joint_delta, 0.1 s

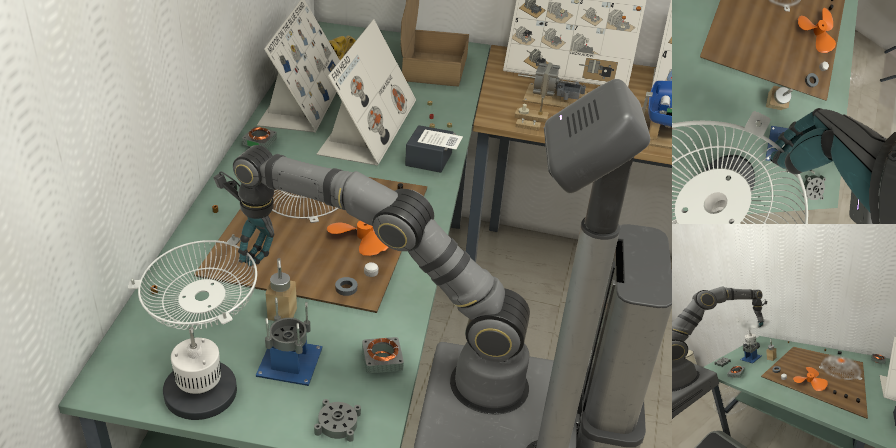R joints 4 38 -15 56 10 87 108, 574 -85 245, 35 50 -79, -45 -65 -61, 3, tips 13 34 103, 17 48 104, 4 49 105. Torso joints 534. Base. Camera 58 1155 1297, 21 -78 -59, -97 -25 -1

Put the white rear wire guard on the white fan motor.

R464501514501496498505497t500507498i500495498m500498499 B500500500
